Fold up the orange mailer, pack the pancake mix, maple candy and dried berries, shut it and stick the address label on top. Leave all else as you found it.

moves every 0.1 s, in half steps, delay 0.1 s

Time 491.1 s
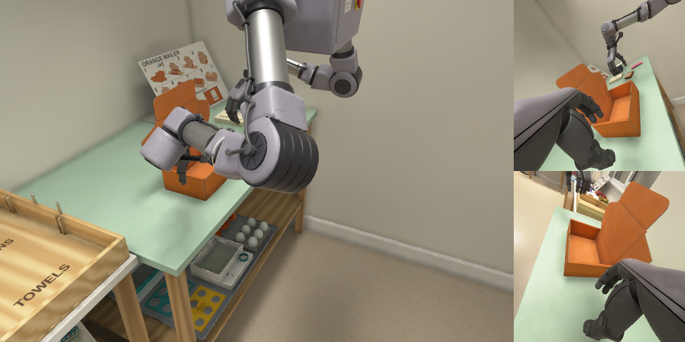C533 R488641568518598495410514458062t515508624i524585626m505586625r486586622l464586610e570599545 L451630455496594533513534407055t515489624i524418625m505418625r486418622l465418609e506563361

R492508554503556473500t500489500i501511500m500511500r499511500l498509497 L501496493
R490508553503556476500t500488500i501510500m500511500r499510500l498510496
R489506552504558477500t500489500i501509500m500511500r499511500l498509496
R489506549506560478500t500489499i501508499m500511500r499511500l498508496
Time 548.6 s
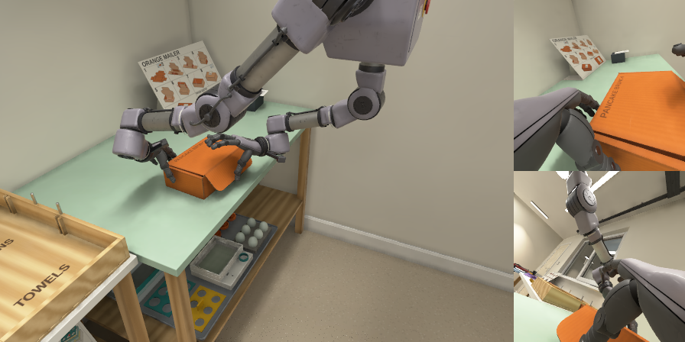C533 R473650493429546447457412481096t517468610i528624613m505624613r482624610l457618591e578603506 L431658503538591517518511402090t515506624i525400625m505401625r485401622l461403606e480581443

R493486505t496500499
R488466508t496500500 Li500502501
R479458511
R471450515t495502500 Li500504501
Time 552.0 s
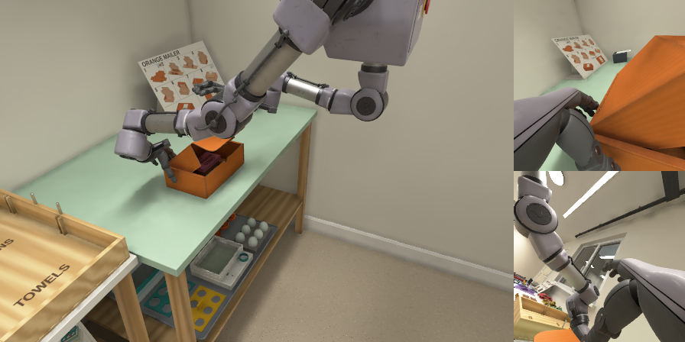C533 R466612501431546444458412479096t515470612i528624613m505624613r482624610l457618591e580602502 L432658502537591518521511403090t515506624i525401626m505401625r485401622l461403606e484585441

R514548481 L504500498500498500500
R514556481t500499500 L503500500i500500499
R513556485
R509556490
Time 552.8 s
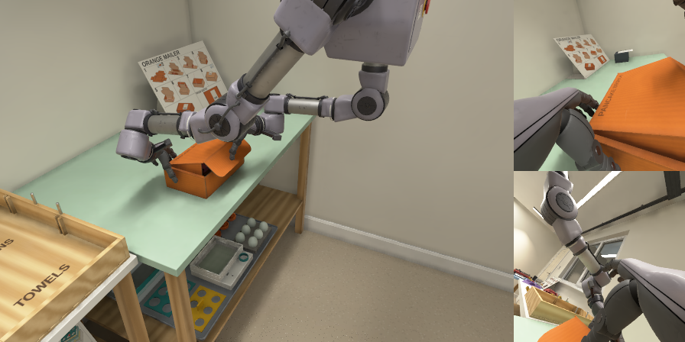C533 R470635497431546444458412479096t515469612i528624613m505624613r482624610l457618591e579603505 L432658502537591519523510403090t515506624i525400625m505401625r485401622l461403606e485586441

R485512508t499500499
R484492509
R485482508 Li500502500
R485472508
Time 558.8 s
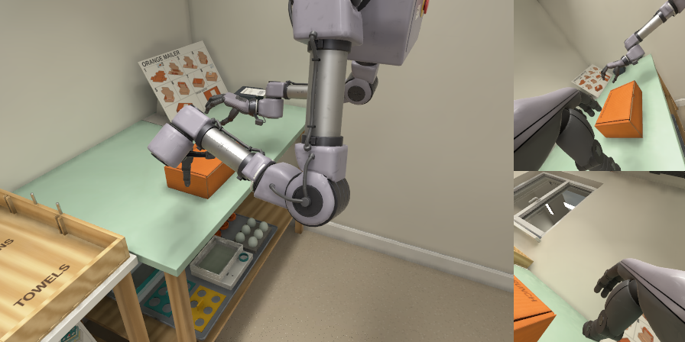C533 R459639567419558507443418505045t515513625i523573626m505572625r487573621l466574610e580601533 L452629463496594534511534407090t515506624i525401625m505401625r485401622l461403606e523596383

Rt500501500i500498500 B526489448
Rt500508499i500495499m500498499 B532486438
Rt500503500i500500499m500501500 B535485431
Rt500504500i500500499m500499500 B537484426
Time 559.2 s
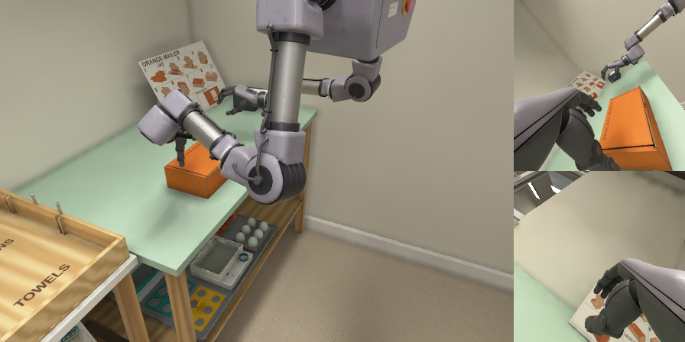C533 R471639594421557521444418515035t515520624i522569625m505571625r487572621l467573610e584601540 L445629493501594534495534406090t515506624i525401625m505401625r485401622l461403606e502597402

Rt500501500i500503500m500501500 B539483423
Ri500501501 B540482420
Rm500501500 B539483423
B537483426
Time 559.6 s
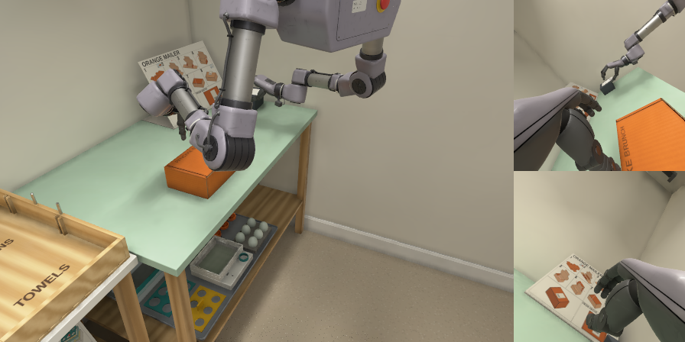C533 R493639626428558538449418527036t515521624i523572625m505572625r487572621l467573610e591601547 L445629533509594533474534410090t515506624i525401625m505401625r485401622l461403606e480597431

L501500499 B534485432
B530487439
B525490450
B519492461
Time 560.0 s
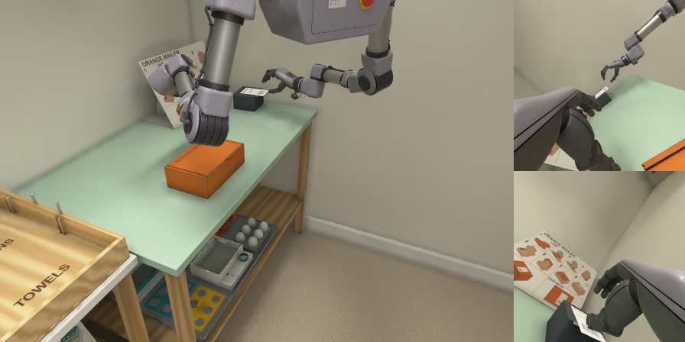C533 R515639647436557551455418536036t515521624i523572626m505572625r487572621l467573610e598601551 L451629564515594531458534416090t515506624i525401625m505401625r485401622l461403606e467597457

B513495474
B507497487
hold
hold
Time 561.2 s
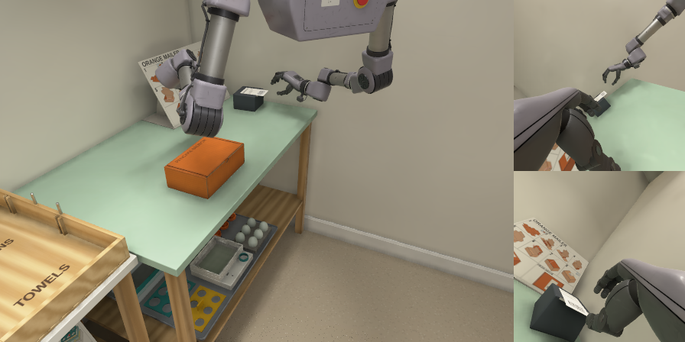C533 R520646651438557554457418538036t515521624i523572626m505572625r487572621l467573610e597601556 L454629572516594530454534418090t515506624i525401625m505401625r485401622l461403606e465597465

R497514500
R499508499
hold
hold
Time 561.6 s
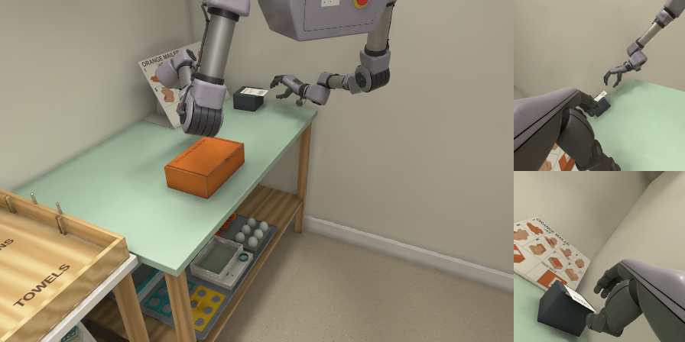C533 R519648651438558553456418537036t515521624i523572626m505572625r487572621l467573610e596601557 L454629572516594530454534418090t515506624i525401625m505401625r485401622l461403606e465597465

hold
R484514518500498500500
R467528535
R457522539
R462514531500498500500
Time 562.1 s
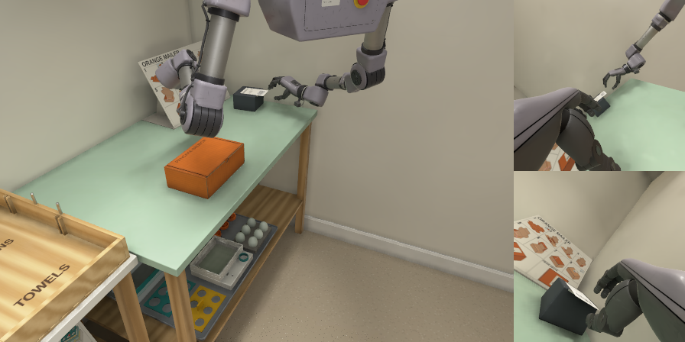C533 R515652655437557553456418537036t515521624i523572626m505572625r487572621l467573610e588599566 L454629572516594530454534418090t515506624i525401625m505401625r485401622l461403606e465597465

R465510525
R465506525
R477502517
R493502505
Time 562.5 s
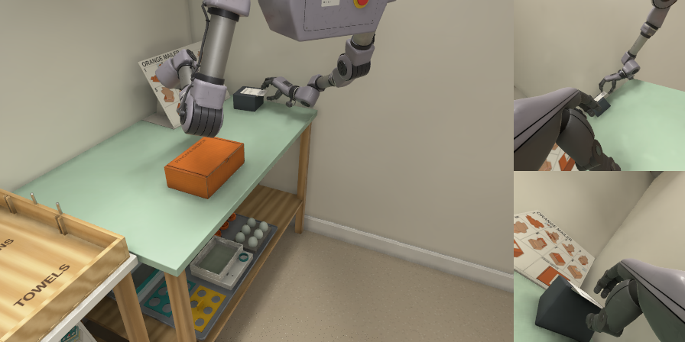C533 R507653661437557553456418536036t515521624i523572626m505572625r487572621l467573610e581595575 L454629572516594530454534418090t515506624i525401625m505401625r485401622l461403606e465597465

hold
hold
Rt500502500i500497500m500499500r500499500l500499500
Rt500505500i499494500m500495500r500495500l501496500
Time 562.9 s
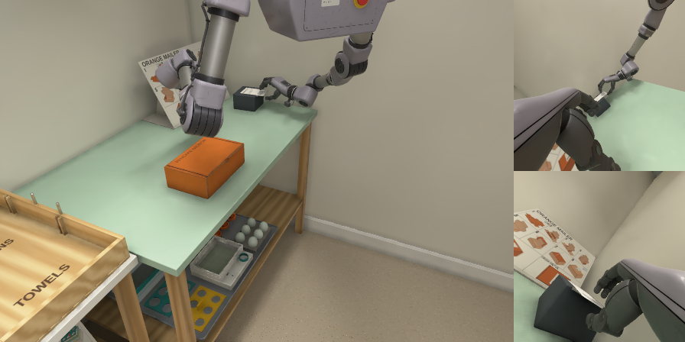C533 R507653661437557552456418537036t515521624i523571626m505572625r487572621l467573610e581595575 L454629572516594530454534418090t515506624i525401625m505401625r485401622l461403606e465596465

Rt500505500
Rt500505500i499494500m500495500r500495500l501496500
Rt500504500i499494500m500495500r500495500l501495500
Rt500504500i499494500m500495500r500495500l501494500
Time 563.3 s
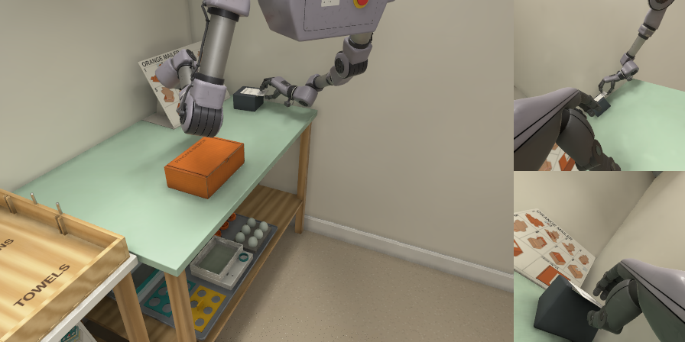C533 R507653661437557552456418537024t515527624i522564626m505566625r487567621l467568610e581595575 L454629572516594530454534418090t515506624i525401625m505401625r485401622l461403606e465596465

Rt500504500i499494500m500495500r500495500l501494500
Rt500504500i499493500m500495500r500495500l501494500
Rt500504500i499493499m500495500r500495500l501494500
Rt500504500i499493499m500495500r500495500l501493500
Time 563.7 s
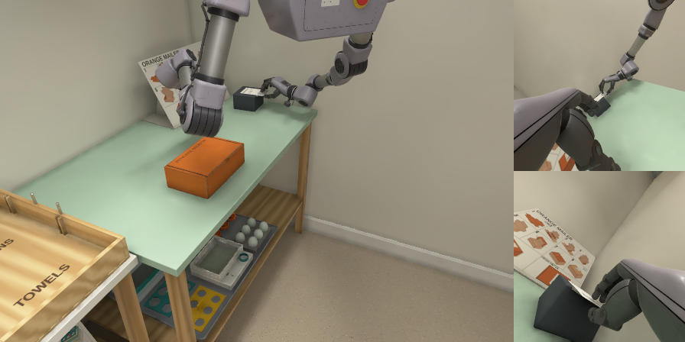C533 R507653661437557552456418537012t515532624i521557626m505560625r488561622l469561610e581595575 L454629572516594530454534418090t515506624i525401625m505401625r485401622l461403606e465596465

Rt500505500m500495500r500495500l501493499
Rt500505500i500499500m500495500r500495500l501494499
Rt500505500m500495500r500495500
Rt500502499i500497499m500500499r501494500l501497500
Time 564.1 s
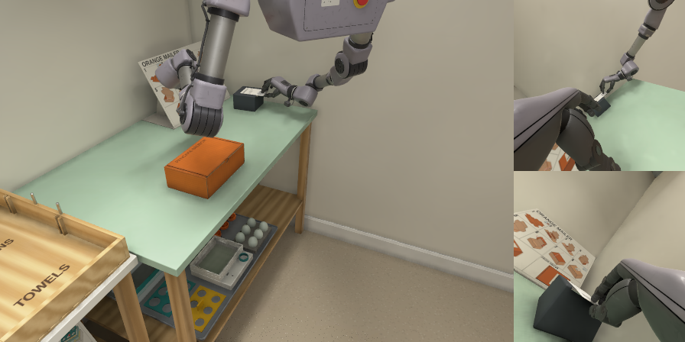C533 R507653661437557552456418537004t515536625i521554626m505554625r489555622l471553609e581595575 L454629572517594530454534418090t515506624i525401625m505401625r485401622l461403606e465596465

Rt500506498i500494498m500499499r501494500l501497500
Rt501510496i499492497m500498498
Rt501512496r500498499
Rm500498499r500497499
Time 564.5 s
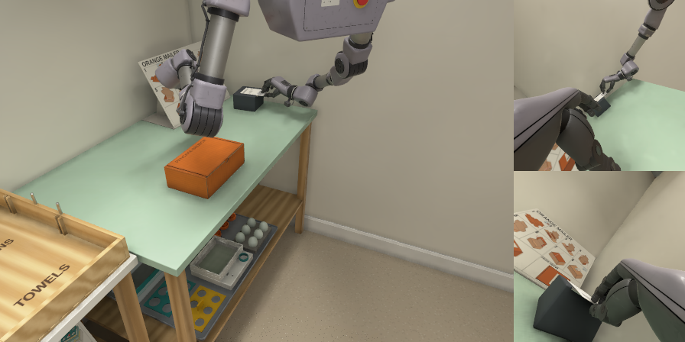C533 R507653661437557553456418536002t515536624i521552625m505553624r489550622l471550609e581595575 L454629572517594530454534418090t515506624i525401625m505401625r485401622l461403606e465596465

Rl500499500
Ri499493498
hold
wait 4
R504492496
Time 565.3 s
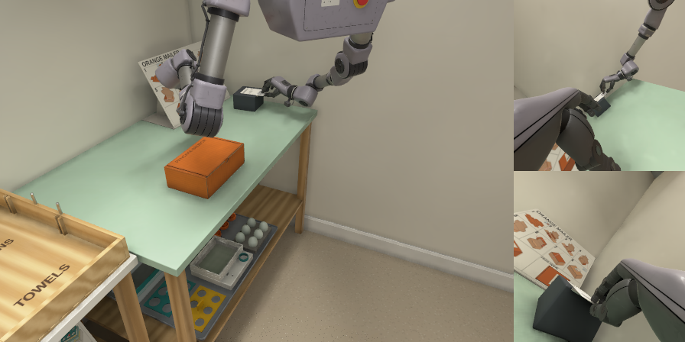C533 R507653661437557553456418536001t515537624i521552626m505553624r489550622l472549609e581595575 L454629572517594530454534418090t515506624i525401625m505401625r485401622l461403606e465597465

R511480491
R519464485m500499500r500495498
R526448480
R522436482i499493497r500498499
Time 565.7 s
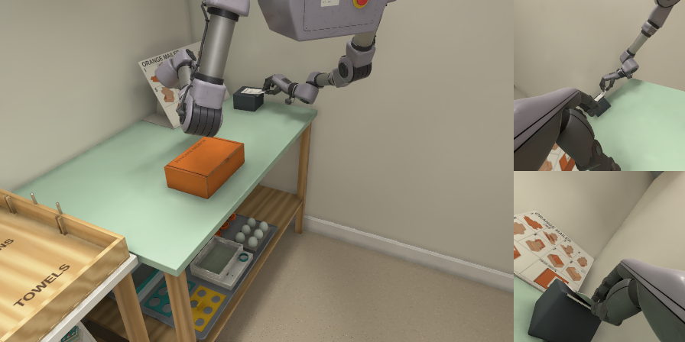C533 R510648659437557552456418537000t515540623i521551625m505552624r489547621l472549609e587599565 L454629572517594530454534418090t515506624i525401625m505401625r485401622l461403606e465596465

R518434486t502507498m500498499
R516440488
R515448486i500494498
R509464490
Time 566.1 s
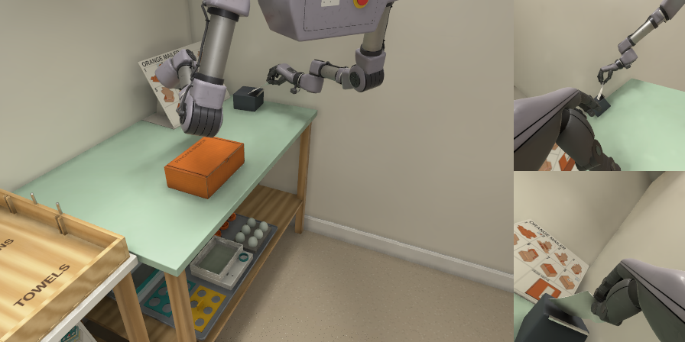C533 R514635656437558552456418537000t515540624i521550625m505553624r489546621l472549609e593601555 L454629572517594530454534418090t515506624i525401625m505401625r485401622l461403606e465596465

R505478494
R503488497
Rt502508498m500497499r500501500
hold
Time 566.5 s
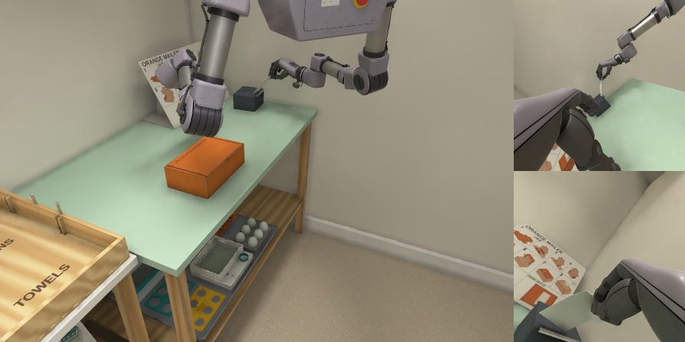C533 R515631654437557552456418537000t515540624i521550625m505553624r489546621l472549609e593602552 L454629572517594530454534418090t515506624i525401625m505401625r485401622l461403606e465596465

hold
hold
R499482499t502509497i499492497m500496498 L501486499
R496462496500498500500 L501470496
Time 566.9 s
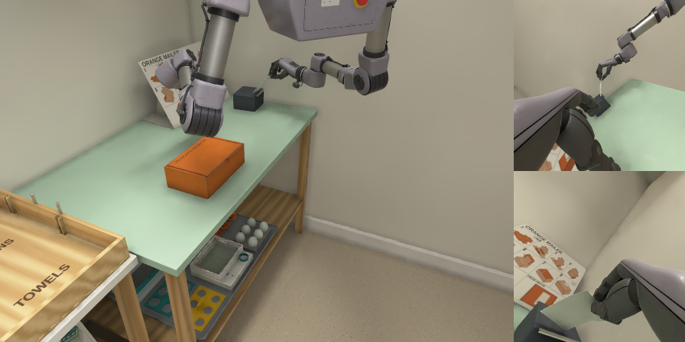C533 R515630654437557552456418537000t515540624i521551625m505552625r489547621l472549609e593602552 L454629572517594530454534418090t515506624i525401625m505401625r485401622l461403606e464596464

R491454495500496500500 L501464493
R487456497500492500500 L502464494
R486456498500488500500 L502464494
R484460500500486500500 L501468496
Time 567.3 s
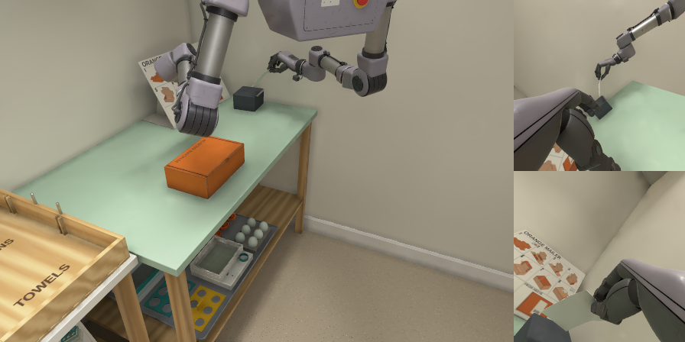C533 R513621653435557549454418535000t515540624i521550626m505552624r489547621l472549609e591602551 L454621570516594530454534418090t515506624i525401625m505401625r485401622l461403606e461594462

R490474499 L501480499
R496490499500496500500
hold
R500500500
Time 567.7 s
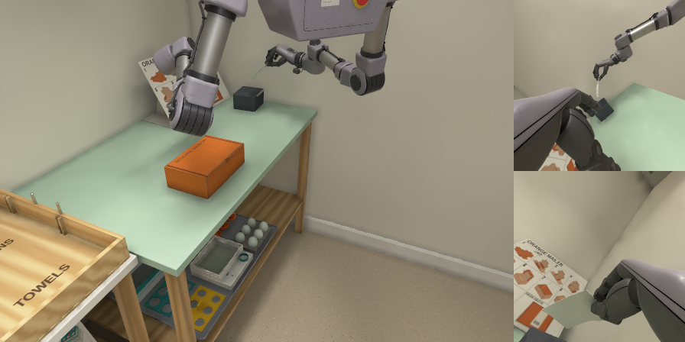C533 R511617653432558545452418532000t515540624i521550626m505552624r489547621l472549609e591602552 L455618570516594530454534418090t515506624i525401625m505401625r485401622l461403606e459594462

hold
B498503499
B494507498
B490512496
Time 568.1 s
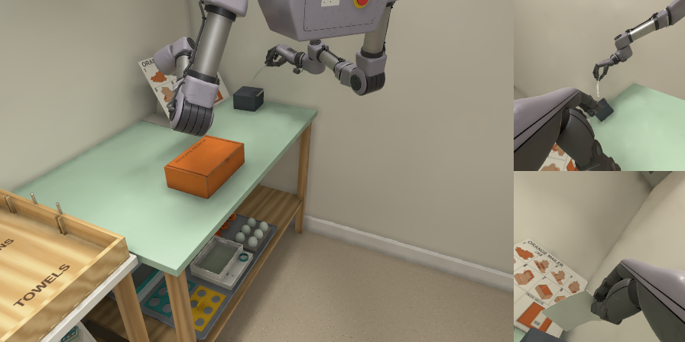C533 R511616653432558546452418532000t515540624i521550626m505552624r489547621l472549609e590602551 L455618570517594530454534418090t515506624i525401625m505401625r485401622l461403606e458594460

L498500496 B486517495
B482522493
B478527491
B474532490
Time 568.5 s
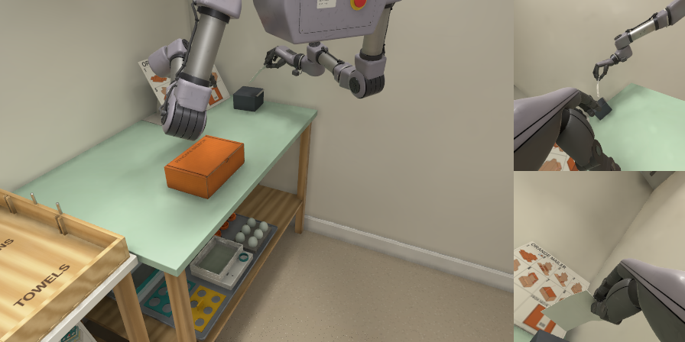C533 R509617644433558547453418533000t515540624i521550626m505552624r489547621l472549609e586602539 L451618562517594530453534419090t515506624i525401625m505401625r485401622l461403606e453594452

B471536488
B467540487
Rt502508497i499493497m500495497 B465544486
B462547485
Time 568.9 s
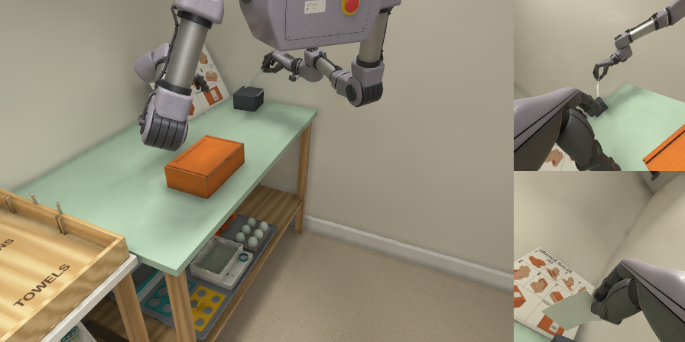C533 R506617627435558549454418535000t515540624i521550626m505552624r489547621l472549609e578602519 L445618547518594529450534421090t515506624i525401625m505401625r485401622l461403606e442594436

B460550484
B458552483
B456554482
B455556482
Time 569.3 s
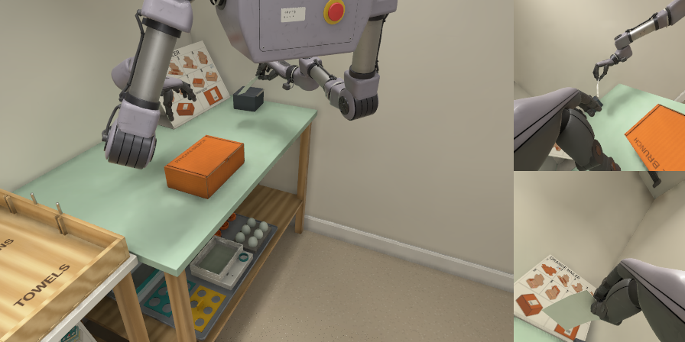C533 R500617604437558552456418537000t515539624i521550625m505551624r489547621l472549609e567602492 L435618527519594528446534423090t515506624i525401625m505401625r485401622l461403606e426594416

B454559481
B453560482
B453559491
B451559498
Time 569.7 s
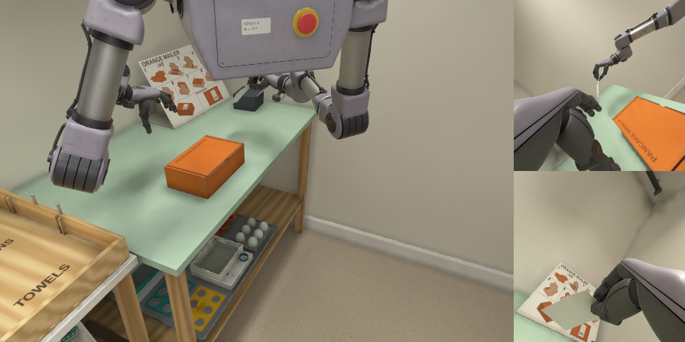C533 R491617578440558555458418539000t515539624i521550625m505551624r489547621l472549609e552602463 L422618505521594527442534426090t515506624i525401625m505401625r485401622l461403606e408594393

B451558501
B452558500
B454556500
B455554500
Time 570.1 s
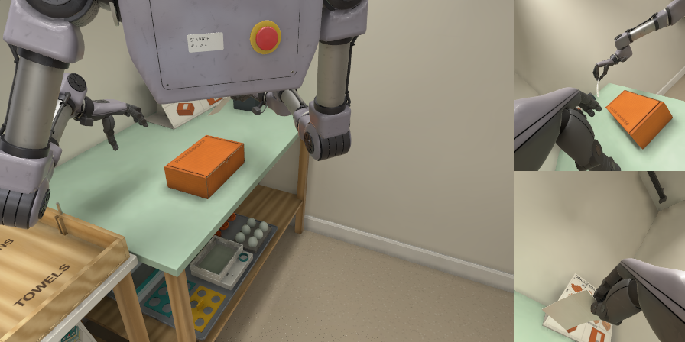C533 R474617551440558555458418539000t515539624i521550625m505551624r489547621l472549609e535602437 L405618478521594527442534426090t515506624i525401625m505401625r485401622l461403606e391594367

B456553500
B459549500
B461547500
B465543500
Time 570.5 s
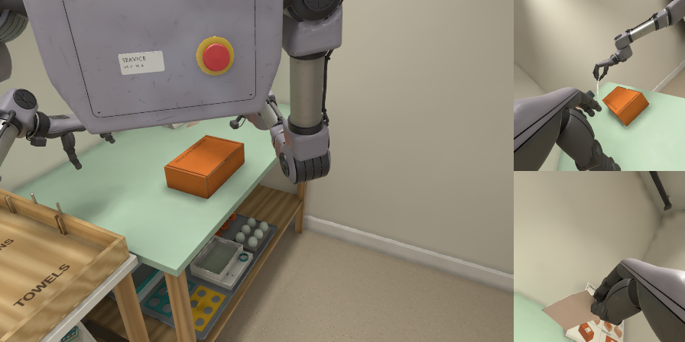C533 R458617528440558555458418539000t515539624i521550625m505551624r489547621l472549609e520602413 L390618454521594527442534426090t515506624i525401625m505401625r485401622l461403606e376594344

B468539500
B471535500
B475530500
B478527500
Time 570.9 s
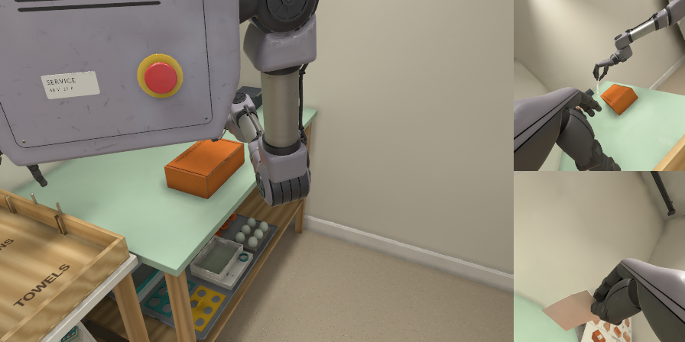C533 R447617510440558555458418539000t515539624i521550625m505551624r489547621l472549609e509602397 L378618437521594527442534426090t515506624i525401625m505401625r485401622l461403606e365594327

B482522500
B486517500
B490512500
B494507500
